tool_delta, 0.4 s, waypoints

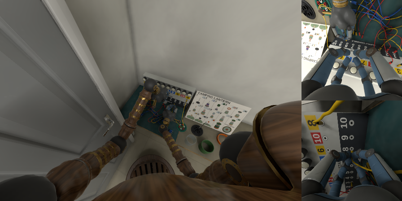R 230 878 553, 44 11 89, -67 70 24, 0, tips 0 -12 178, 13 0 174, 1 8 176, -7 1 175. L 111 691 514, 40 87 29, -82 48 -31, 20, tips 0 20 179, 20 0 179, 0 -20 179, -19 0 179. Base. Head -10 54. Camera 946, 0 81 58, 100 0 0

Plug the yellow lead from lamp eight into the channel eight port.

R501501509499500500499t500514491i489501493m499482488r514500490 L500500500500500500499i500500500m500500500r499500500 B500500500 E500500
